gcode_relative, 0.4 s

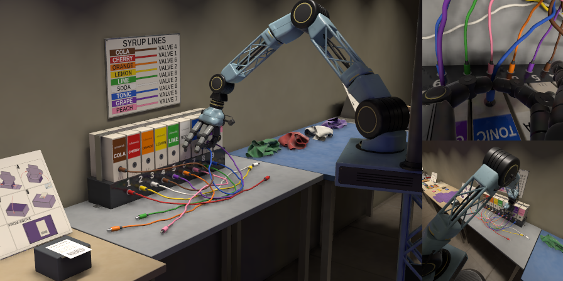R 784 -233 146, 20 16 -97, 26 94 21, 0, tips 0 -13 159, 30 102 173, 0 10 161, -30 106 171. Base. Camera -78 2043 781, 34 -91 -24, -94 -35 0

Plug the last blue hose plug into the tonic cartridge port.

G91 G1 X4.2 Y-1.0 Z0.7
M100 (thumb) 0.0 2.0 -1.9
M100 (index) 0.0 1.3 -0.7
M100 (middle) 0.0 -3.5 -3.0
M100 (ring) 0.0 -1.9 0.6
